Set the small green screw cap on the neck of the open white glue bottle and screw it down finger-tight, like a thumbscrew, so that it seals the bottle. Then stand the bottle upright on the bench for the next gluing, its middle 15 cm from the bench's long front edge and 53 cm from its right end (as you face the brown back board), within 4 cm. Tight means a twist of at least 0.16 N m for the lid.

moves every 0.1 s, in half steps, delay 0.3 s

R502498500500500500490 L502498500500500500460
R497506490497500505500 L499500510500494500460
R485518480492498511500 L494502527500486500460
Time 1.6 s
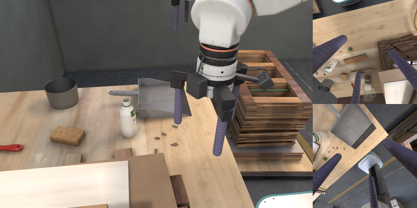C535 R531582491500600500490500599116e611483445 L527590352500600500510500401116e617486339

R471534466488498516500 L483510549500478500500
R458550452485498518500 L474520571500472500463
R451558444483498521500 L467536578500470500500
R449560443483498523500 L464546574500470502500
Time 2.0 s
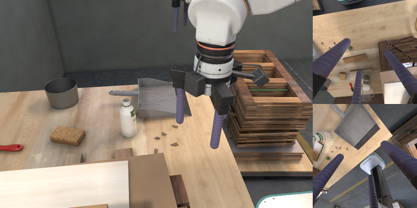C535 R528585488495600496489504599106e611483446 L526591356500600500518500402083e616487341

R451560443483498525500e472516532 L465556564500470502500e449556524
R453558440481498525500e468520541 L467564553500470502500e441562501
R453558440481496523500 L468574541502468502500e441568497
R451560443483496523500 L469580535502468502500e445572500
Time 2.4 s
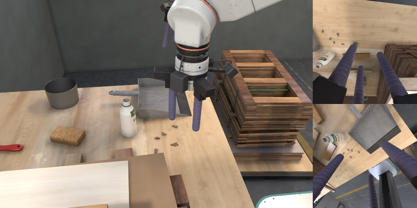C535 R516600474478596482486515598106e607485453 L517601375501600499542499409060e605498354

R449560445483498523500 L470584529500470502500e447574500
R451560444483498523500 L471586520500470502500e454576503
R454558446483498525500 L476584514500470502500e458578500
R456556450483498523500 L481584509500472502500e464576503
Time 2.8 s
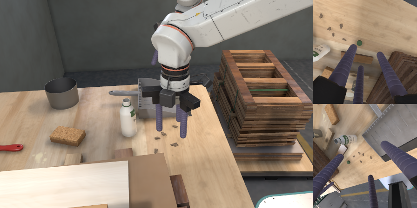C535 R506612463465589471481524595106e601489462 L510616383501600500560499420060e597509354

R461550455483498521500 L484578504500472502500e471570506
R466544463485498520500e471588603 L490566501500474502500e476562500
R469536470485498520500e480596600 L494556499500476502500e481554497
R478528475486498516500e489594593 L495544497500480502500
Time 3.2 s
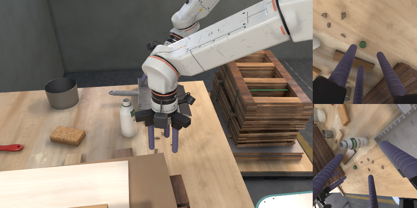C535 R495625452453578459475532591106e593500480 L505635386501600500576499435060e588524355

R486518484490500514500e498584579 L500530498500484502500
R493506493494500511500e502558552 L502514498500488502500
R499500496e500532524 L504506497
R501498496498500502500e495516505
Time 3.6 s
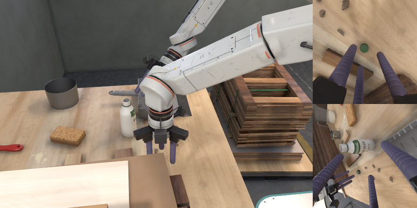C535 R489634446445568451469537587106e589518501 L503647386501600500586499449060e584535356

Re493508497
hold
hold
hold
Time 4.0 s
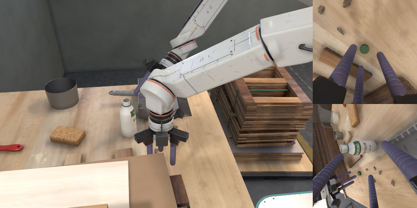C535 R488634446442565450468538587106e590526510 L503649386500600500588500453060e584536356

hold
hold
R503496495 L506496497
R505494495
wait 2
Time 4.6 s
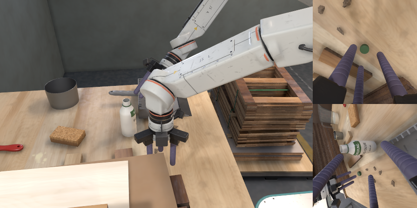C535 R488634446442565450468538587106e590526510 L503649386500600500588500453060e584536356

hold
R493512491 L502508498
R481526481 L502520498
R467536470 L500534498
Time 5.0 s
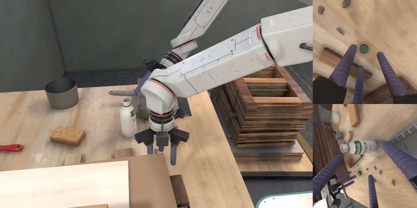C535 R488634445442565450468538587106e591526510 L503649386500600500588500453060e584535356

R459538466 L500540498500498502500
R460536463500500502500e457540452 L502538498
R465528467 L502532498
R476516475 L504522499
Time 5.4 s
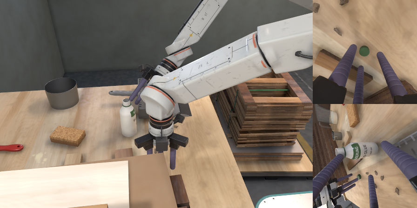C535 R482640441443565450468538587106e586531506 L503654386500600500588500453060e583539357

R486508484 L504512499
R495502493 L504504499
R499500496 L504500499502500500500
hold
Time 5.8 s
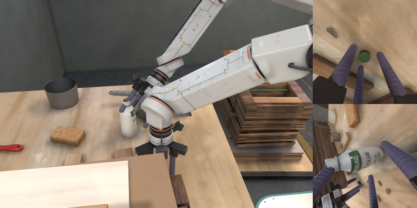C535 R475646434442564450467538586106e578537498 L503661386500600500588500453060e582544357

hold
hold
hold
hold
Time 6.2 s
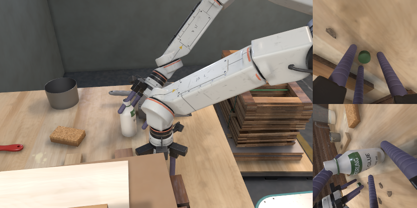C535 R474647434442564450468538587106e577539496 L503662386500600500588500453060e582545357

hold
R504498499
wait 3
R504498499500500500460 L504498497500500500466
R504498499500500500460
R504496497500500500460
R504498497500500500460
R504498497500500500474
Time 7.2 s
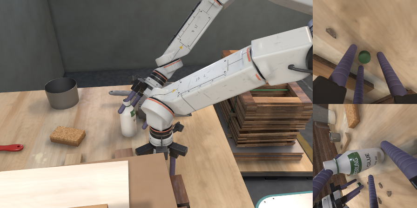C535 R474647434442564450468538586102e578539497 L503662386500600500588500453056e582545357

hold
hold
L502498500500500500505
hold
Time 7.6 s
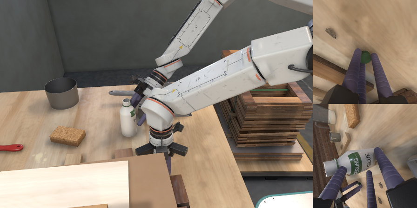C535 R474647434442564450468539586066e577538496 L503662386500600500588500453031e582545357

hold
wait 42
R511480494500494502500 L504478497
R525460490500486502500 L506456497
R552446482500480500500 L508430499
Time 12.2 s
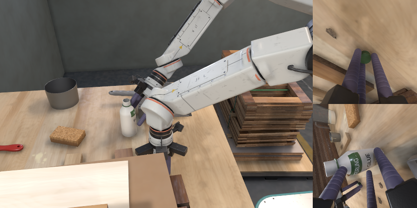C535 R474647434442564450468539586065e577538496 L503662386500600500588500453031e582545357

R583448476500478500500 L514412502
R596460468500478500500e526456514 L520404501
R602476463500476500500e522466511 L525406504
R600488455500476500500e518478512 L525408504
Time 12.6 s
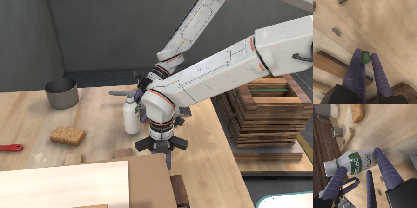C535 R480641432447564445460538583065e580531496 L503654386500600500588500453031e583538357

R598494451500476500500 L529410504
R595498446500476500500 L533412507
R592502440498476500500 L539412506e533444493
R585506429498476500500 L546414509e535446491
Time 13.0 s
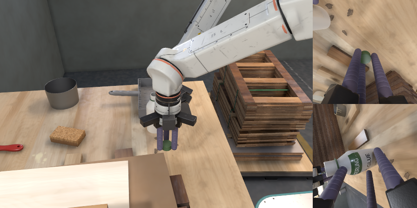C535 R501635425457564437446538575065e587523501 L508633387499600500588501453031e589521356

R573508420500476498500 L550418511
R555510417500476500500 L552432511
R533510420500478500500e464504435 L552448511
R516506441500482500500e468500432 L544472510
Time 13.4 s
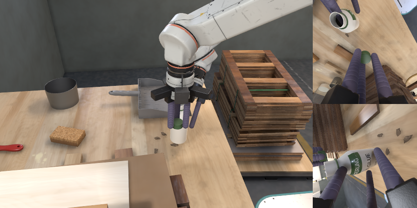C535 R520636412468564430434538565065e588523504 L516614390499600500588501453031e598506355

R505500463500486500500e478496449 L531492506
R502498484e488500471 L517500504
R501498494498498500500e494502485 L508500503
R502498498e495506491
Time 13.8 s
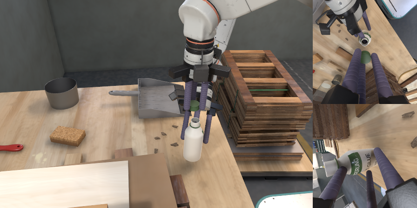C535 R528639396481565426424538553065e582523492 L526603392500600500588501453031e608496355

Re497502496
hold
hold
hold
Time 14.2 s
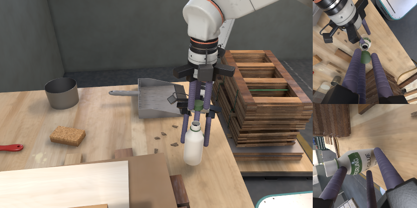C535 R528639393484564425423539550065e580522488 L528603393500600500588500453031e608495355

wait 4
R500496500
hold
hold
R504498497
L504506497
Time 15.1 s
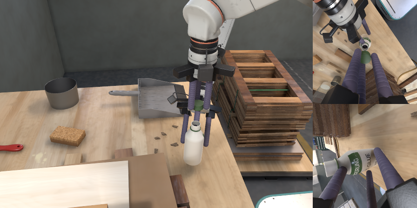C535 R528639393483564425423539550065e580522488 L528603393500600500588500453031e608495355

L503522495
L503538495
L501546496
L502542498
L504528497
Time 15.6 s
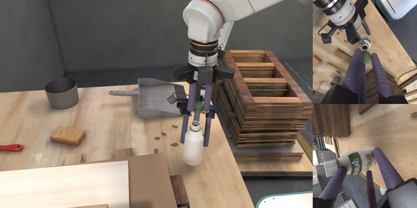C535 R528639393483564425423539550065e580522488 L528606393500600500588500453031e608496355

L504514497500500502500
L504506497
hold
hold
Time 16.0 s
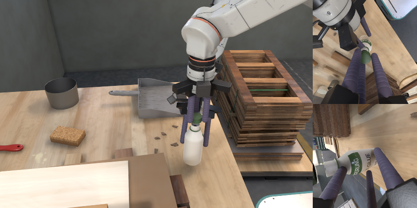C535 R528639393483564425423539550065e580522488 L528615392501600500588500453031e605499357

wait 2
L502500500
L500504500
L502506500e487512492
L502508500e484514486
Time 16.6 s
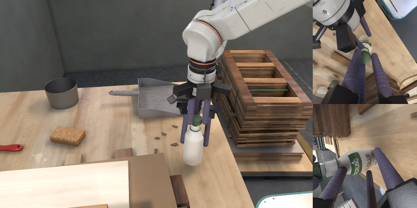C535 R528639393483564425423539550065e580522488 L528616392500600500588500453031e605499357

L502510498e484514486
L502510498e484514488
L504508497e487512494
L504506497e492510499
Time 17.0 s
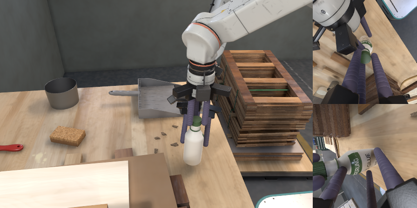C535 R528639393483564425423539550065e580522488 L528618393500600500588500453031e603501356

Le492510501
hold
hold
L502500500500524500500
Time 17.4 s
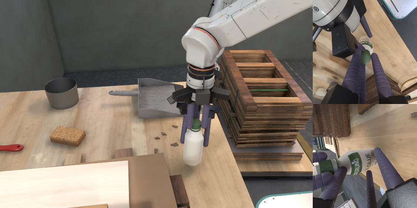C535 R528639393483564425423539550065e580522488 L528620393500600500588500453031e602502354

L502500500500554500500
L502500498500578500500
L504500497500596500500e474524447
L504500497502604500500
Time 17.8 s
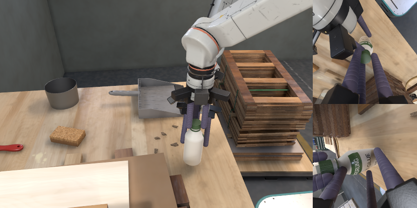C535 R528639394483564425423539550065e580522488 L528620393500600500582500442031e601502353

L502500498502604500500
L502500498502604500500
R502496498500498502500 L502500500500604500500e472540449
L502500500500602500500
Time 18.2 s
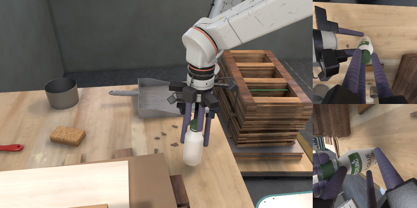C535 R528639393483564425423539550065e580522488 L528620392500600500523500403031e597505343

L502498500502600498500
L502498500502600498500
R504496499 L502500500502600500500e478546461
L502500500502598500500
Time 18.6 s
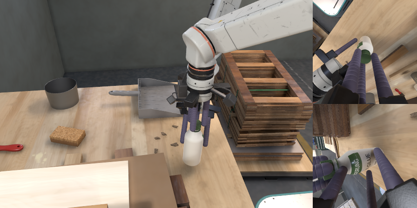C535 R528639394484564425423539550064e580522488 L527620392500600499447500415031e593512333

R504496497 L502500500500596500500e481548468
L502500500500596500500
L502500500502596500500
L502500502502596500500e486548476
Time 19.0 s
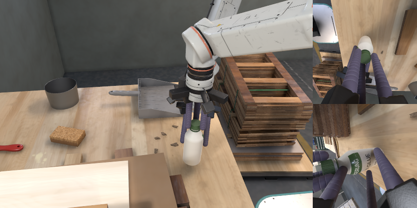C535 R528639394484565425423539550064e580522488 L527620392501600500403500475031e589519325

L502500502500594500500
L502500502500592500500e487546484
L502498502502592500500
L504500501502590500500
